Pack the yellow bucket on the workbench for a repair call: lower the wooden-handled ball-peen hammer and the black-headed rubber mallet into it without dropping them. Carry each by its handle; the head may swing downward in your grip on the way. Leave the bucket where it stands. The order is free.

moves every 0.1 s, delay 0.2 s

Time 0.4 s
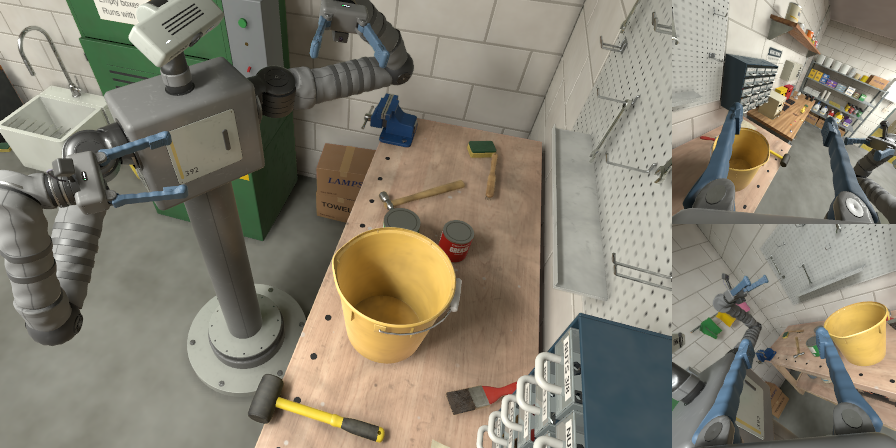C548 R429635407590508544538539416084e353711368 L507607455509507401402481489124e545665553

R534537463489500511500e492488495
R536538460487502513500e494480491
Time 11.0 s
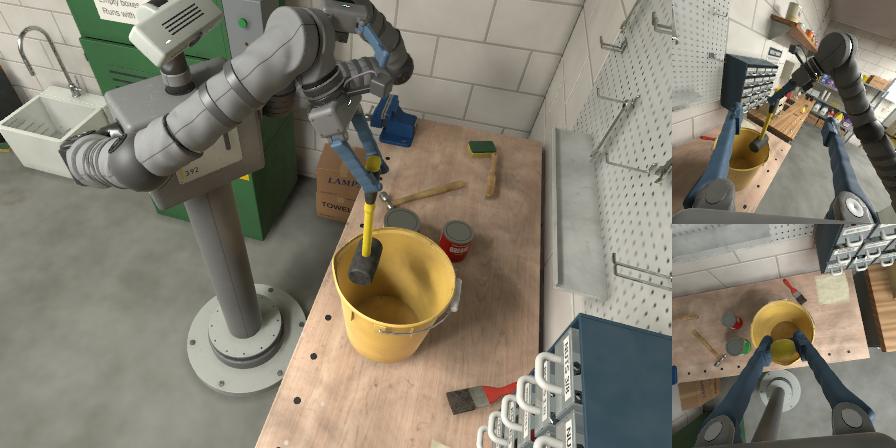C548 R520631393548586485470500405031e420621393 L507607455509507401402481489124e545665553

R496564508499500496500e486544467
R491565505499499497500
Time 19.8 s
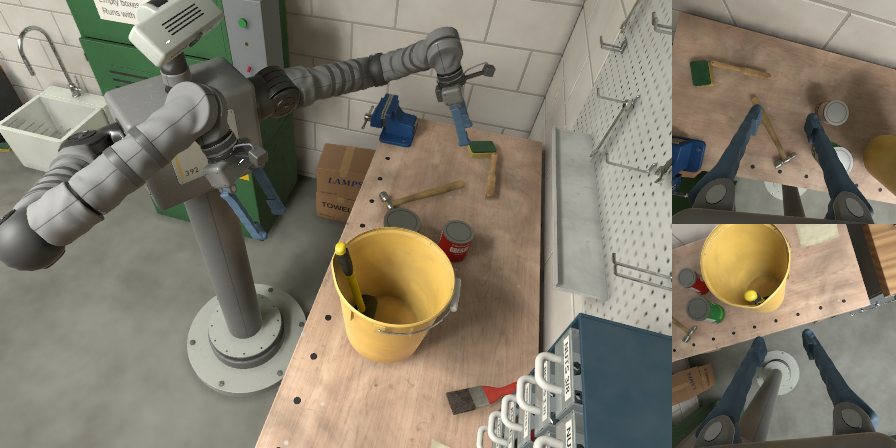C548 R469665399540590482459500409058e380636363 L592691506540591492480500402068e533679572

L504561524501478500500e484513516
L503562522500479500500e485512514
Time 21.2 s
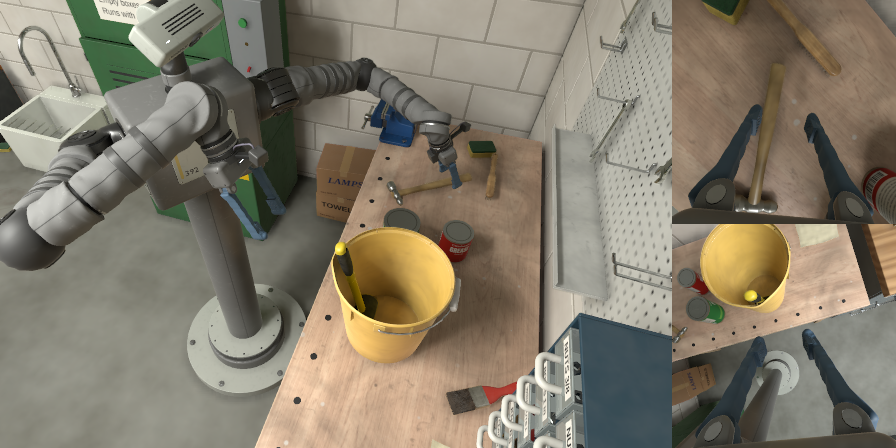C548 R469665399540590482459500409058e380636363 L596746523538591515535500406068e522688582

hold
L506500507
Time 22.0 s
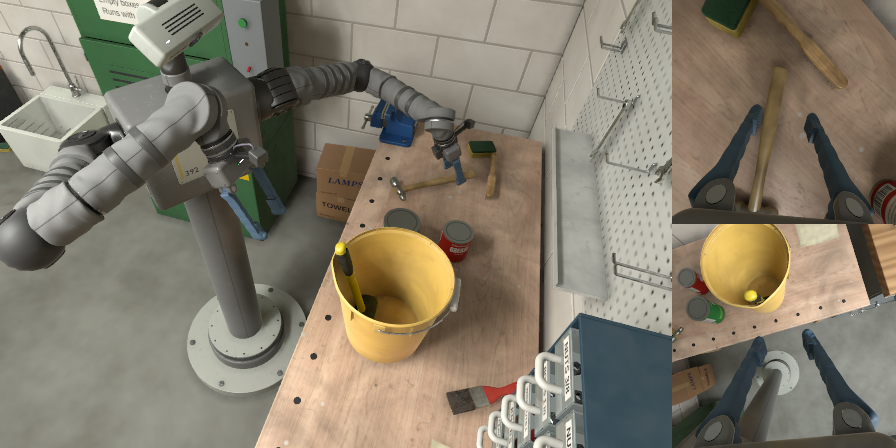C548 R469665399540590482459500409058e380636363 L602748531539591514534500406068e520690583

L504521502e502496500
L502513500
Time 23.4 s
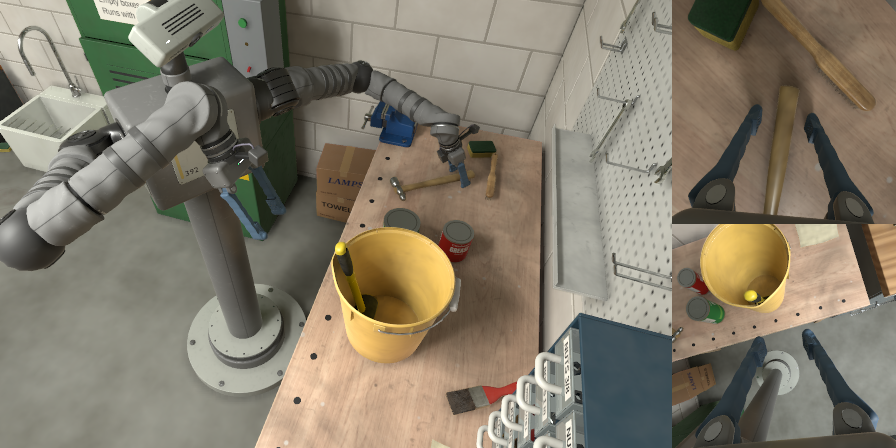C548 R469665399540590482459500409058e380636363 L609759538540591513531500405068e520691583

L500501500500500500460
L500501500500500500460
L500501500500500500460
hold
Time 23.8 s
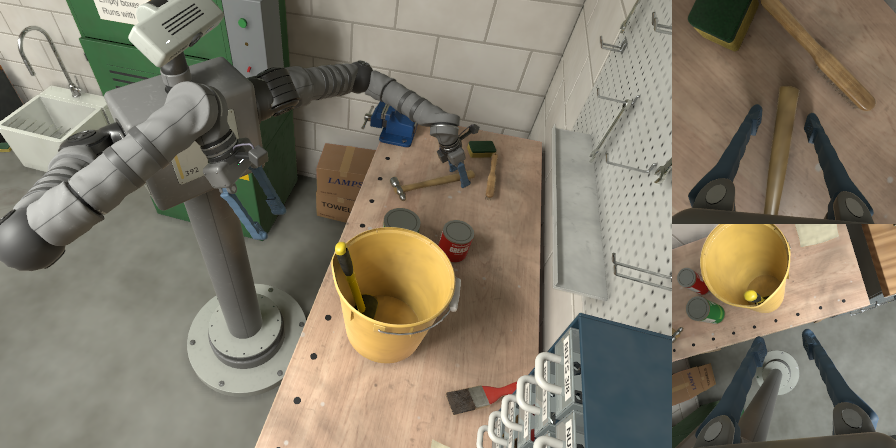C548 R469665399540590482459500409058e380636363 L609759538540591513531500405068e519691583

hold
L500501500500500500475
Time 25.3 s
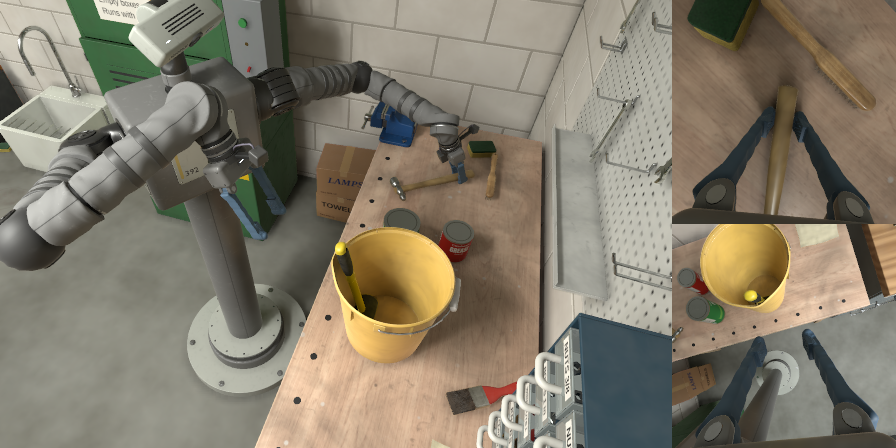C548 R469665399540590482459500409058e380636363 L609759538540591513531500405028e519692584

L499455498500500500500
L500447490500504499500
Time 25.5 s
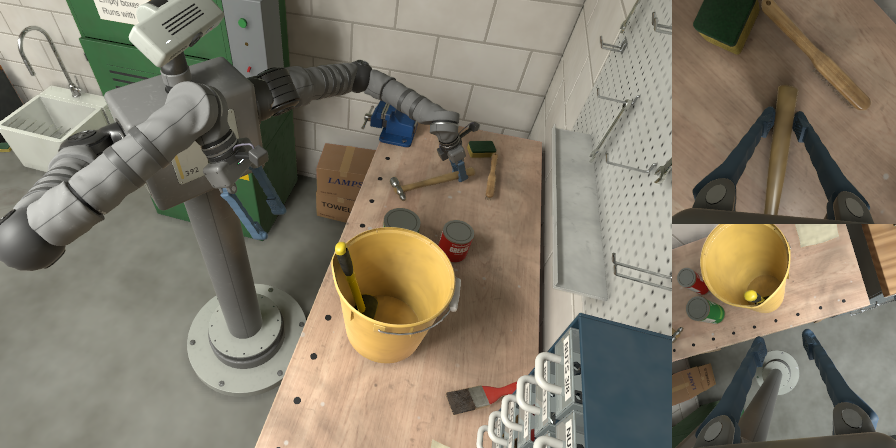C548 R469665399540590482459500409058e380636363 L609755538541590513530500405029e519691584

L502445480501509497500
L503449470501514496500
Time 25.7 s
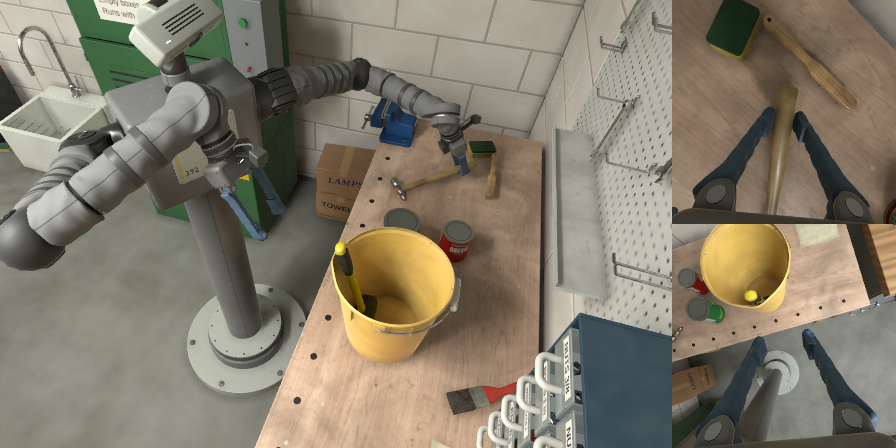C548 R469665399540590482459500409058e380636363 L609747538542590513530500405029e519690585

L502454464501517495500
L500459461500519494500
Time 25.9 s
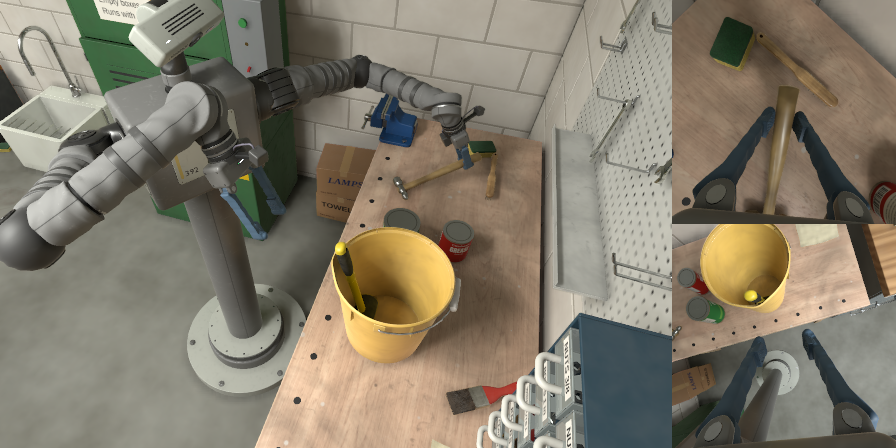C548 R469665399540590482459500409058e380636363 L609737534545589511523500403029e520687585

L497462462500520494500
L494464463500520495500
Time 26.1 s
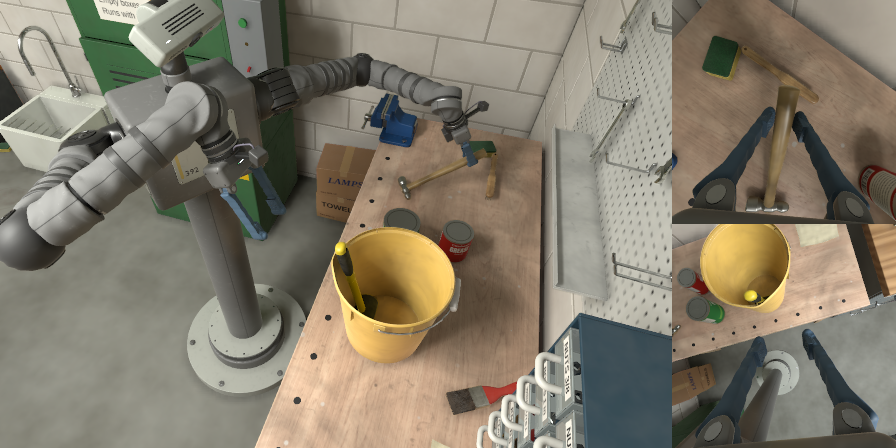C548 R469665399540590482459500409058e380636363 L610729527550587506512500401029e521685584

L492465465499520495500
L489466467499521496500
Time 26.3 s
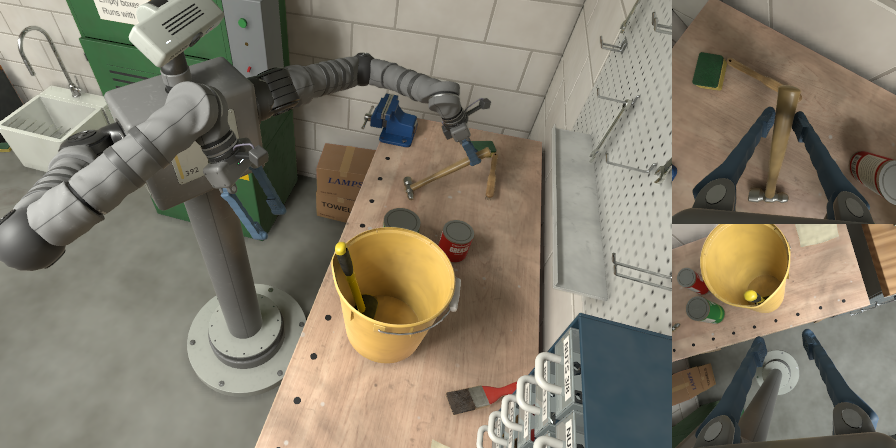C548 R469665399540590482459500409058e380636363 L610723520554584500500500400029e522684583

L487466471498521496500
L485466475498520496500
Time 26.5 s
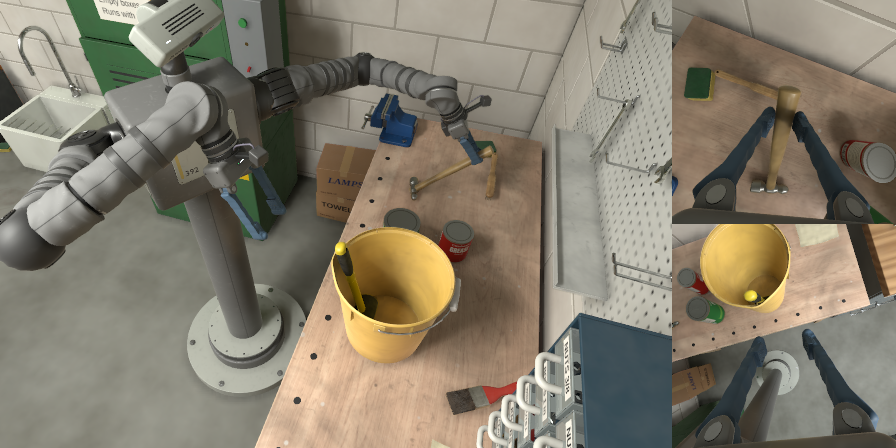C548 R469665399540590482459500409058e380636363 L608717514557582493487500401029e522684583

L485467479498519496500
L486469484499517497500
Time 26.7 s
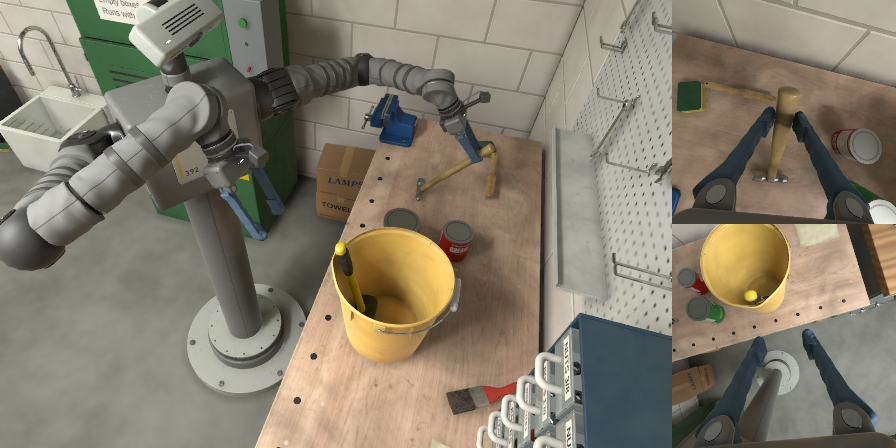C548 R469665399540590482459500409058e380636363 L606711509558580485474500403029e522684583

L488471490499515498500
L489474495499512499500
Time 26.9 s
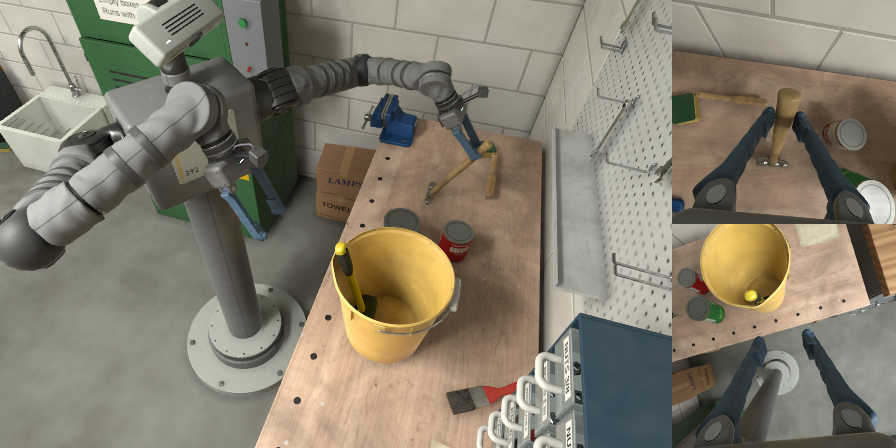C548 R469665399540590482459500409058e380636363 L604705505558578477463500407029e522685583

L491477499499510499500
L493480501500507500500
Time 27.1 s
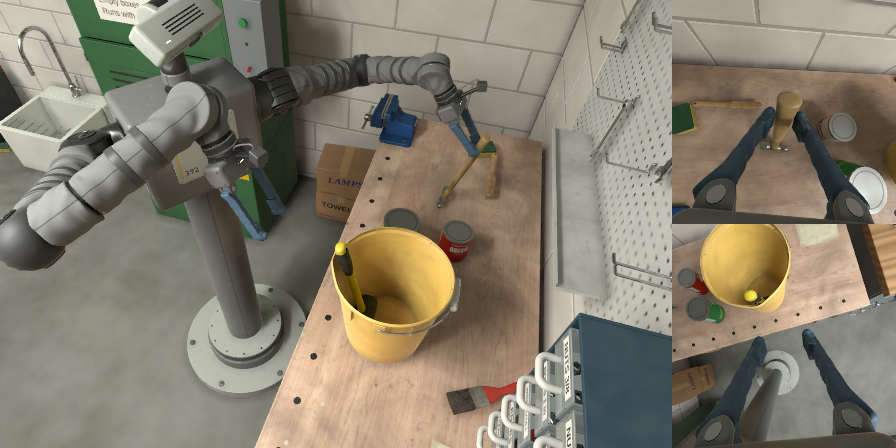C548 R469665399540590482459500409058e380636363 L602700503557577471455500411029e521685584

L495483502500505500500
L497489501
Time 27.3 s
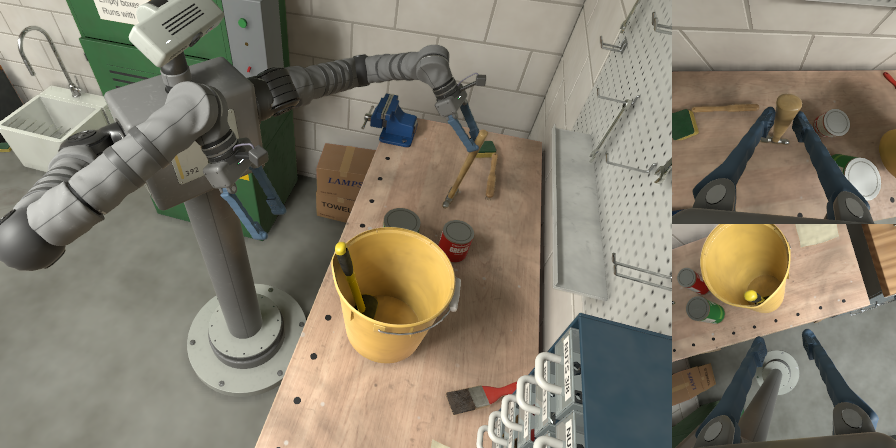C548 R469665399540590482459500409058e380636363 L600696503556577468450500414028e521686584

hold
hold
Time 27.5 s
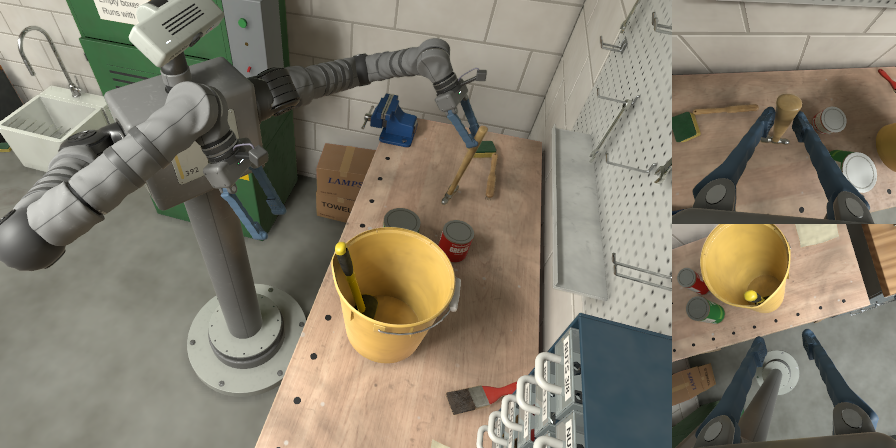C548 R469665399540590482459500409058e380636363 L599693503554577466447500415028e521685584

hold
L497491497501501500490
L494481492
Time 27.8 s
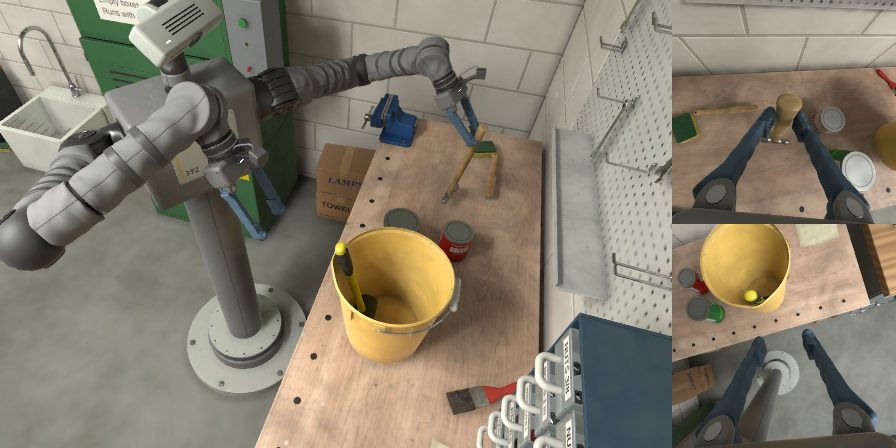C548 R469665399540590482459500409058e380636363 L599693503555576466447500415028e521685584

L489466486500502500500
L485456481500503500500
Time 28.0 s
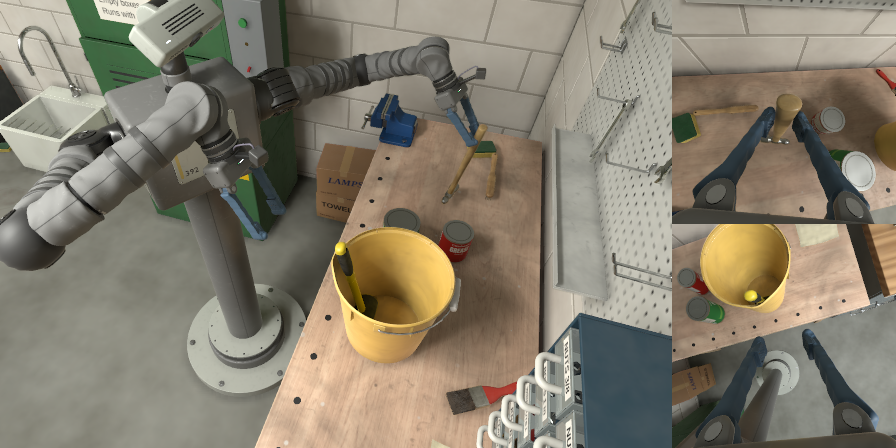C548 R469665399540590482459500409058e380636363 L599692503554577466447500415028e521685584

Re502503499 L483447477499505499500
L481443474500506499500
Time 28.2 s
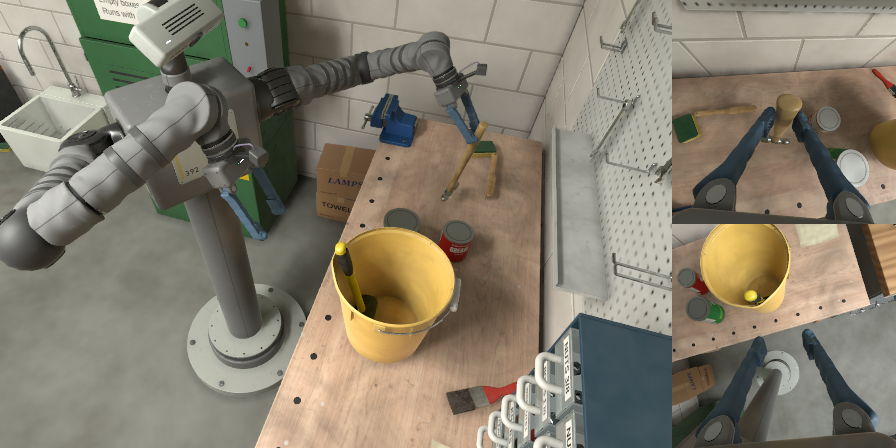C548 R469665399540590482459500409058e380636363 L597687501554577466446500416028e524682582

L481441473499507499500
L480441472500508499500
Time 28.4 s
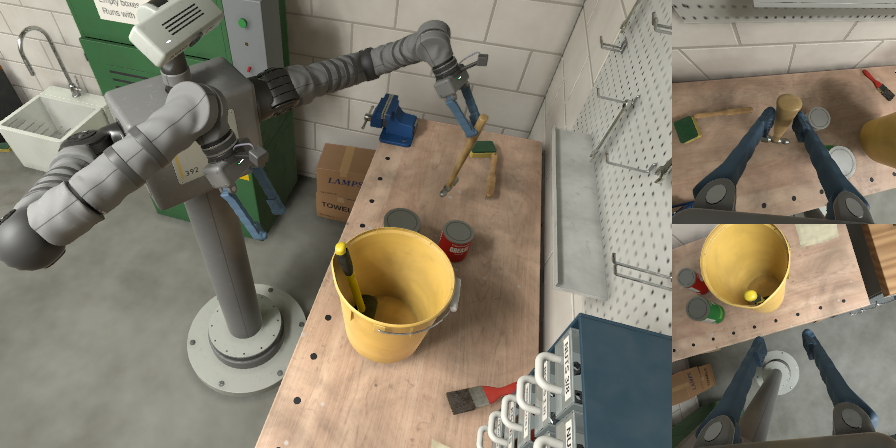C548 R469665399540590482459500409058e380636363 L594678497552577464444500417028e527677579

L479442471499508499500
L478444469499508499500
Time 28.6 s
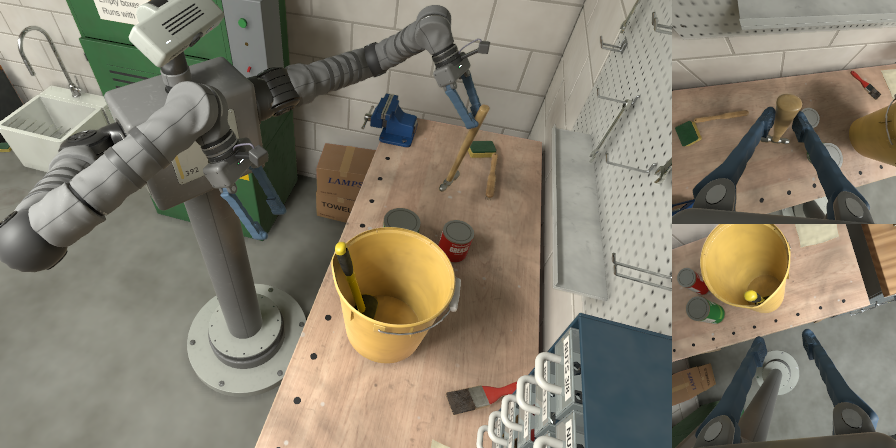C548 R469665399540590482459500409058e381637363 L591668492551577462440500420028e532671575

L477447465499509499500
L477450462500509499500
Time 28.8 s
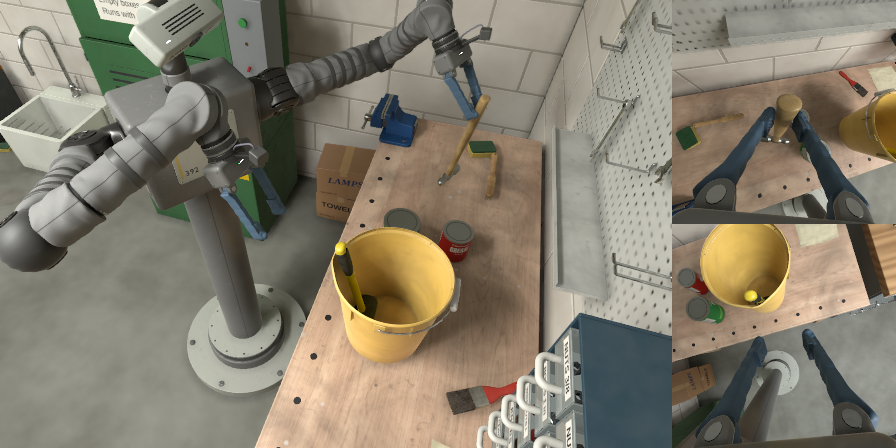C548 R469665399540590482459500409058e381637363 L588657487549577460436500423028e535664571

L476454457500509499500e510461467
L474459453500509499500e508463464
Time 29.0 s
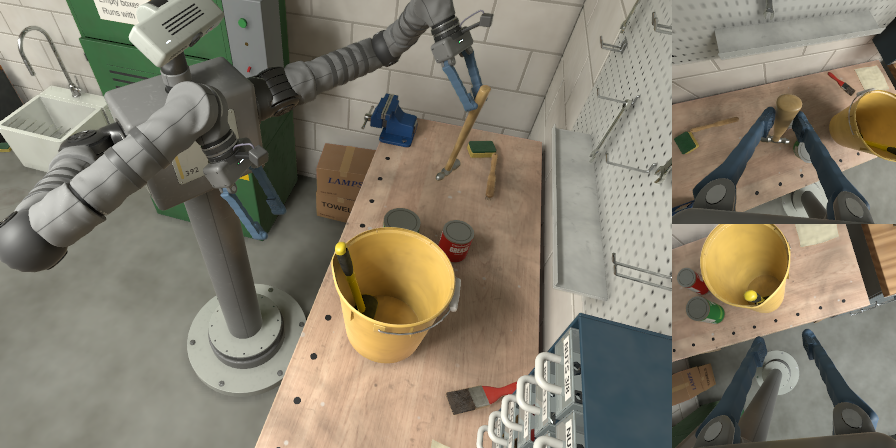C548 R469665399540590482459500409058e381637363 L584648480547577457432499426028e538657566

L473466449500509499500e506466463
L474470446500509499500e504467462
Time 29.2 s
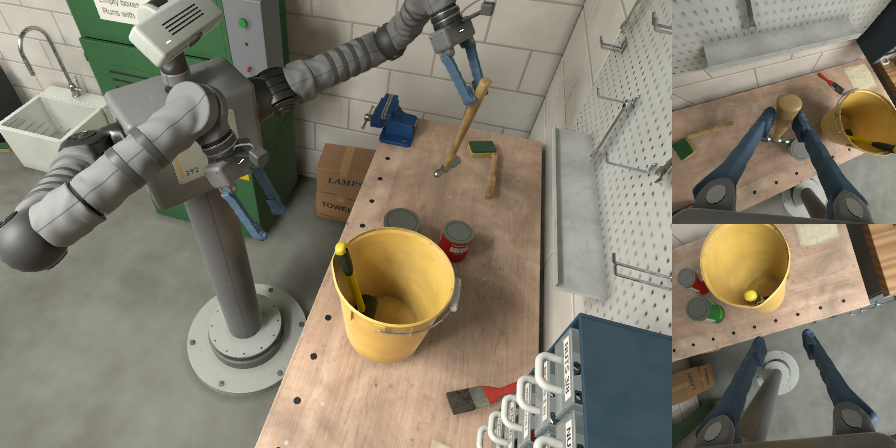C548 R469665399540590482459500409058e381637363 L580639473544577454428500430028e539649560

L473476444500508499500e503470460
L473481441500508499500
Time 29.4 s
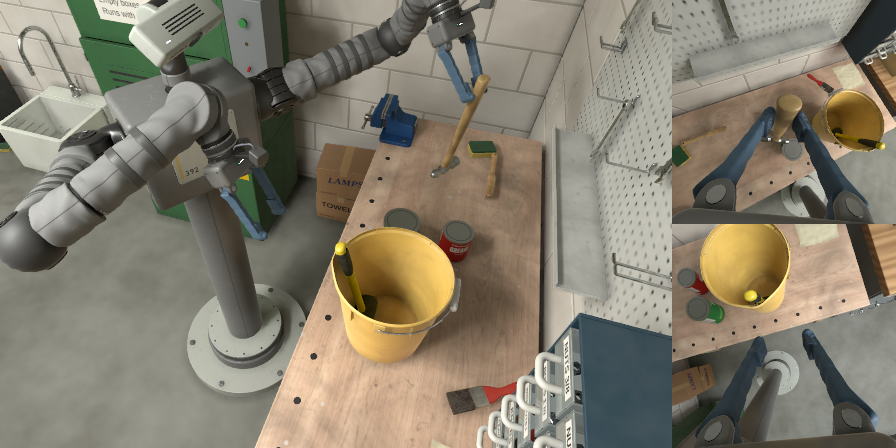C548 R469665399540590482459500409058e381637363 L575633464542577452425500434028e541642553

L474488440500507499500
L474492439500507500500
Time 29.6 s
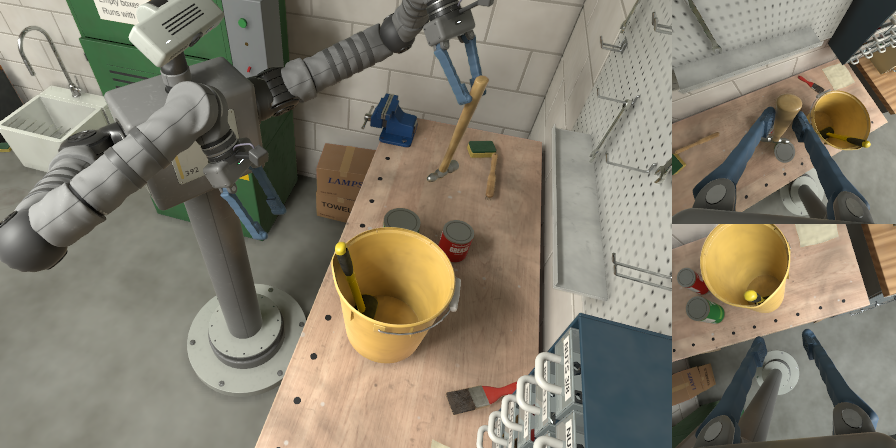C548 R469665399540590482459500409058e381637363 L571628454539577449421500438028e542637546

L475496439500506500500e499484454
L475498438500505499500
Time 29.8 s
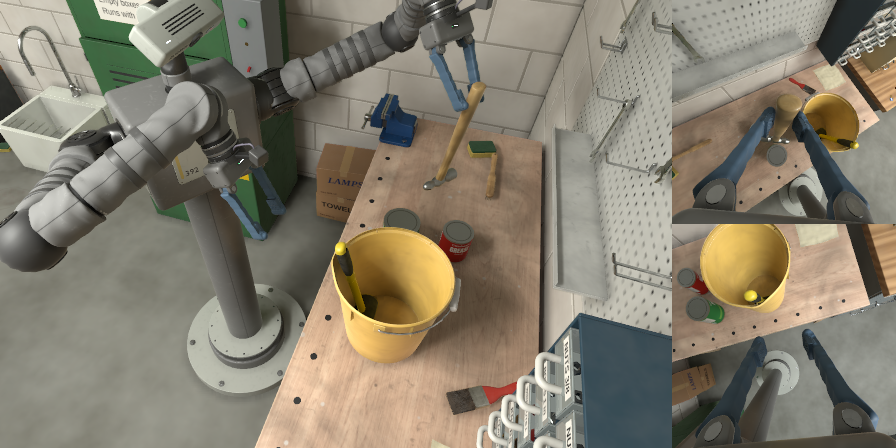C548 R469665399540590482459500409058e381637363 L567626442537577447418500442028e542632539

L475499438500504499500e493482454
L476499438
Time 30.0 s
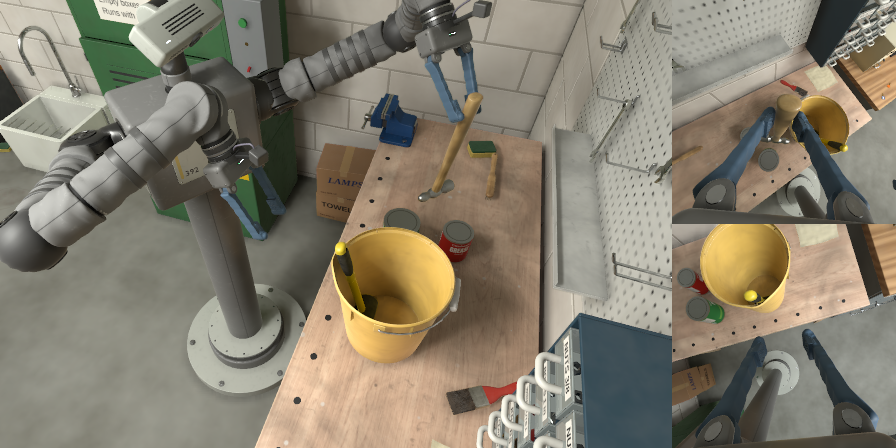C548 R469665399540590482459500409058e381636363 L562625431535577446416499445028e542629531

L476500439
L477504439e483480453
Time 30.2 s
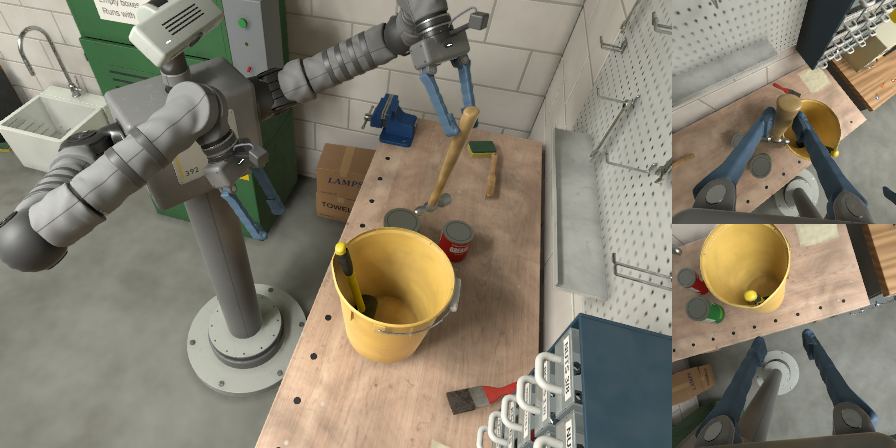C548 R469665399540590482459500409058e381636363 L558625420533576445415499448028e542626522

L477510440e483486454
L478518443e484490457
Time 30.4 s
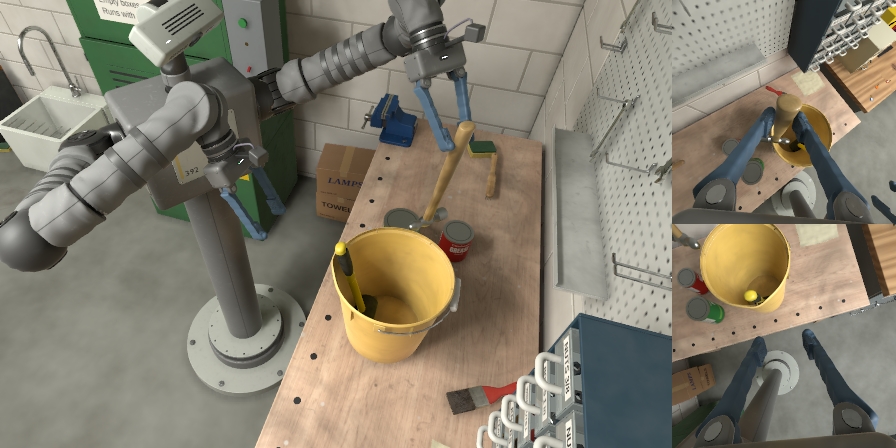C548 R469665399540590482459500409058e381636363 L554625408533576444414499449028e540623513

L481530450e489498464
L484542457e493503473
